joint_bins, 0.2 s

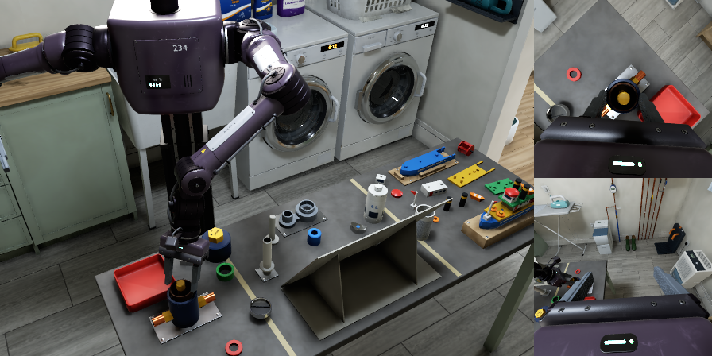R joints -26 72 56 118 -65 6 -96, 511 -384 476, 78 35 -52, 41 -91 0, 110. L joints 95 12 -125 87 -42 -11 -40, 547 0 138, 33 -16 -93, -43 -90 0, 58. Torso joints 827. Base. Camera 1372 111 1107, -78 9 -62, 11 99 1

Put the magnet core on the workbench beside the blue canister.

128 128 128 128 128 128 128 255 128 128 128 129 127 128 128 42 128 128 128 128
